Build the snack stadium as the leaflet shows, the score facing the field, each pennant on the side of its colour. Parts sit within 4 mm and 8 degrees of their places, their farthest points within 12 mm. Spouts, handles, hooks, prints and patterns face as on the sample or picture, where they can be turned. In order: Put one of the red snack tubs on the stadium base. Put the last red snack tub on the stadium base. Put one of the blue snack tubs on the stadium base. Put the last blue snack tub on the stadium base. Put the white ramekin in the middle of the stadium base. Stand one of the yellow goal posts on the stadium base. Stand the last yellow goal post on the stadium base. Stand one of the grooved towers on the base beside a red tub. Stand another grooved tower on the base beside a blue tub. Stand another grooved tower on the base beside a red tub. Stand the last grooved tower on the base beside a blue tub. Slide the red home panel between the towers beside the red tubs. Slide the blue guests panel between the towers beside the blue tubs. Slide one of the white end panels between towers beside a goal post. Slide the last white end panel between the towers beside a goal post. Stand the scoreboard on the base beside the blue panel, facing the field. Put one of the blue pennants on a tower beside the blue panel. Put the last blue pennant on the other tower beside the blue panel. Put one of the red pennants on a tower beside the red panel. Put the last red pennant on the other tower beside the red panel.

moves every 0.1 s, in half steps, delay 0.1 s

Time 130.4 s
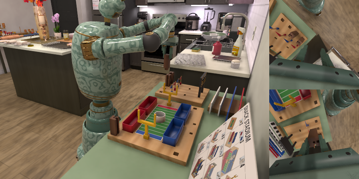C524 R549576536501600500416501554031e517539472 L551577599500600501491499600045e520537661

R493502379500496502500
R493504381
R493504379498498500500
R493506379498496500500
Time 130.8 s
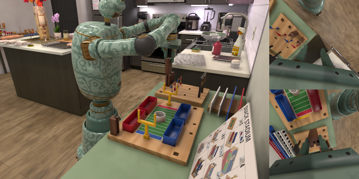C524 R548576510500600501415500552031e509539451 L551577599500600501491499600045e520537662

R494506377
R493506379500498502500
R493504379500498502500
R492504383498496500500
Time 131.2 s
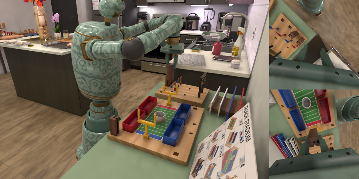C524 R546577484500600501414500550031e496539434 L551577599500600501491499600045e520537661

R493504381
R493504381498498500500
R493504381
R493504381498498500500
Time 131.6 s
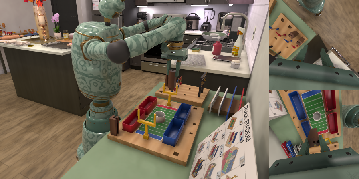C524 R545578458500600501412500548031e483539424 L551577599500600501491499600045e520537662

R495504382498496500500
R494502384
R493504381500498500500
R493504379500498500500
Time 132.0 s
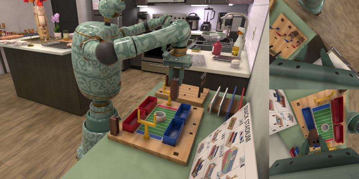C524 R544578432500600501411500546031e474539419 L551577599500600501491499600045e520537661

R495506382498498500500
R495518390498498500500
R496532403498498500500
R497542423
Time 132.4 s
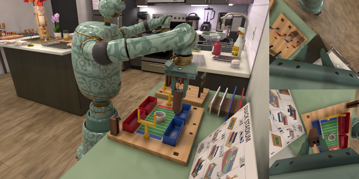C524 R542581407500600501411499545031e472539418 L551577599500600501491499600045e520537661

R498550446496498499500
R498556465
R499560477
R499562485500500500500
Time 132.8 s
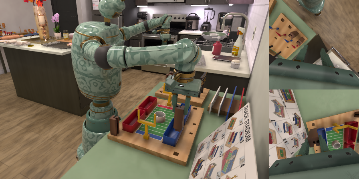C524 R542591394500600500410500544031e473544418 L551577599500600501491499600045e520537661

R500564492
R500564498
R500560500
R500552500
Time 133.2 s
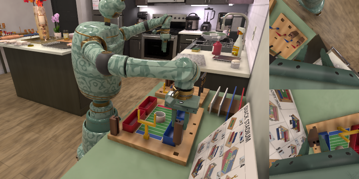C524 R542605392500600500410500544031e474550418 L551577599500600501491499600045e520537661

R500540500
R498522500
R498506500
hold
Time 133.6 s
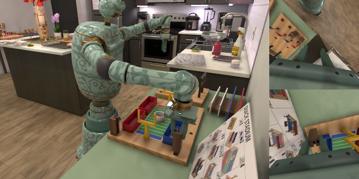C524 R542615392500600500410500544031e474554418 L551577599500600501491499600045e520537661

hold
R499504504500500502500
R500510508
R501510506
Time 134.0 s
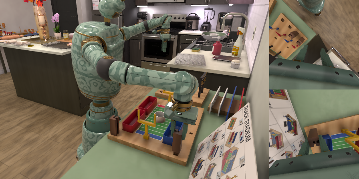C524 R542615392499600500410499544031e474554418 L551577599500600501491499600045e520537661

R500508502
R498506500
R498508500
R500510500
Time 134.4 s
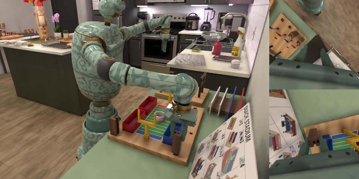C524 R542618393499600500410499544031e474555418 L551577599500600501491499600045e520537661

R500514500
R500520500
R500524500
R500526500
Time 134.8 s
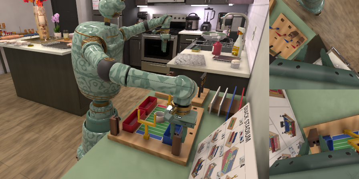C524 R542619393499600500410500544031e475556418 L551577599500600501491500600045e520537661

R500528500
hold
hold
hold
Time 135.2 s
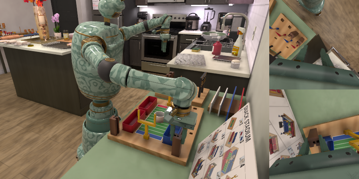C524 R542621393499600500410499544031e475557419 L551577599500600500491500600045e520537661

R500510500 L507508481500508500503
R500502500500500500515 L513520464500516500500
R500500500 L518534442500526500500
R498498501 L521544427500534500500
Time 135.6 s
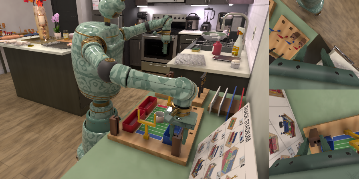C524 R542621393499600500410499544046e475557419 L553580594500600501499499600048e523538659

R498482501 L526552414498540500500
R500464500 L528556408498544500500
R500450500 L528560406498546500500
R497444505 L527560412498542500500
